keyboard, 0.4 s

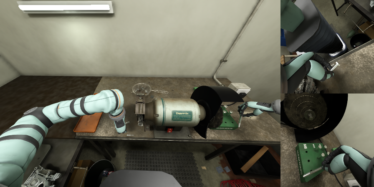R 548 424 288, 0 100 3, -49 -2 87, 0, tips 12 35 103, 17 41 104, 3 50 107. L -95 444 240, -5 84 54, -31 -53 79, 3, tips 14 -31 104, 19 -46 105, 3 -47 104. Base. Head 2 40. Camera 550, 0 68 73, 100 0 0

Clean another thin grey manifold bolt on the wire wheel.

L> a18 r2 w15 k13 q18 l6 x3 thumb -1 -1 0 middle 0 -1 1
